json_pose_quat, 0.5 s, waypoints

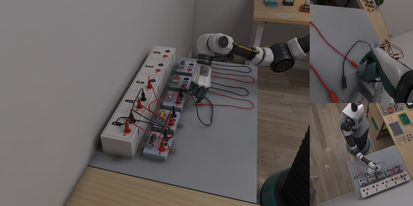R 591 -325 855, 23 -11 -97, 37 93 -1, 13, tips 15 27 124, 15 67 125, 6 44 74, -10 40 66, -21 39 59. Base. Camera 1049 501 1576, -24 -74 -63, -95 33 -2
{"arm": {"position": [0.591, -0.325, 0.855], "rotation": [0.122, 0.186, 0.974, -0.031], "gripper": 0.013, "thumb": [0.015, 0.027, 0.124], "index": [0.015, 0.067, 0.125], "middle": [0.006, 0.044, 0.074], "ring": [-0.010, 0.040, 0.066], "little": [-0.021, 0.039, 0.059]}, "base": [0.000, 0.000, 0.000]}

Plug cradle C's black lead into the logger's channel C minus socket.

{"arm": {"position": [0.562, -0.354, 0.862], "rotation": [0.350, 0.246, 0.898, -0.101], "index": [0.015, 0.066, 0.125], "middle": [0.006, 0.044, 0.073]}}
